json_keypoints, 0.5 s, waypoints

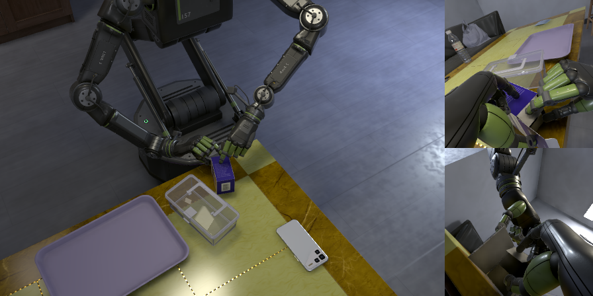R 433 -140 496, 82 45 -34, 15 40 90, 24, tips 15 20 124, 15 74 125, 7 43 74, -10 40 66, -21 39 59. L 454 -115 522, -6 -43 -90, -60 74 -31, 42, tips 15 -8 124, 15 -87 125, 6 -44 74, -10 -40 65, -21 -39 59. Camera 1262 -627 1657, -56 34 -76, 53 85 0
{"right": {"points": [333.8, -194.5, 537.5, 429.3, -149.0, 476.6, 436.0, -131.2, 516.3], "thumb": [14.7, 19.6, 124.0], "index": [15.1, 74.0, 125.2], "middle": [6.7, 43.3, 74.3], "ring": [-9.8, 40.1, 65.6], "little": [-21.2, 38.7, 59.2]}, "left": {"points": [460.7, -63.5, 629.5, 434.8, -92.5, 511.8, 472.3, -138.4, 531.4], "thumb": [15.0, -7.8, 124.5], "index": [15.2, -86.9, 125.4], "middle": [6.3, -43.7, 74.1], "ring": [-9.5, -40.4, 65.4], "little": [-21.3, -39.5, 59.2]}}

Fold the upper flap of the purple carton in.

{"right": {"points": [333.7, -194.4, 537.3, 429.2, -148.9, 476.6, 435.8, -131.3, 515.8], "thumb": [14.7, 19.7, 124.0], "middle": [6.7, 43.3, 74.4], "ring": [-9.9, 40.0, 65.8], "little": [-20.9, 38.7, 59.3]}, "left": {"points": [436.1, -68.6, 624.5, 417.9, -109.4, 508.9, 468.4, -139.8, 528.4], "thumb": [15.3, -7.4, 124.5], "index": [14.5, -85.5, 125.5], "middle": [6.3, -43.8, 74.3], "little": [-21.0, -39.8, 59.4]}}
